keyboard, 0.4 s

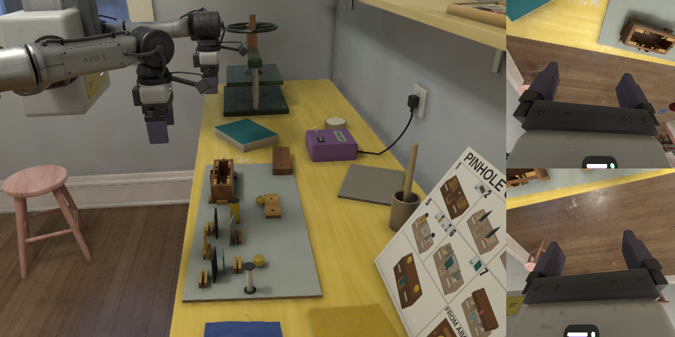R -206 328 841, 0 100 0, 6 0 -100, 94. L -136 346 1236, 0 100 0, 6 0 -100, 94. Base. Camera 607, -1 46 89, 100 3 0

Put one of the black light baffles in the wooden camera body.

R> d3 f6 s5 q3
